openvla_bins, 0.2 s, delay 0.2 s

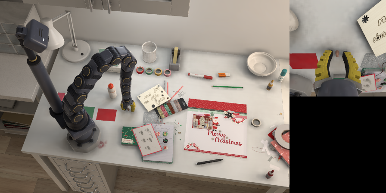R -85 60 1715, 4 53 84, 98 15 -14, 27. Camera 1501, -3 -53 -85

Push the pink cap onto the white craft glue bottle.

128 128 128 128 128 128 1
